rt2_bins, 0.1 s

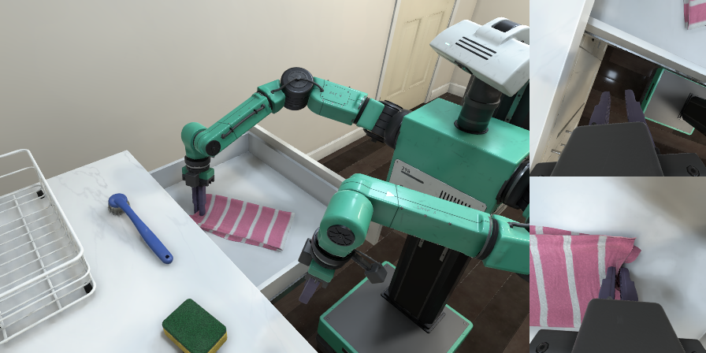R 509 -464 782, 16 12 -98, 46 -89 -3, 6. L 522 -21 900, 4 -21 -98, -89 -46 6, 20. Camera 849 239 1500, -50 -61 -62, -77 64 0

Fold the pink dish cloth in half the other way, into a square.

0 127 129 132 128 128 128 232 128 128 128 128 128 128 190
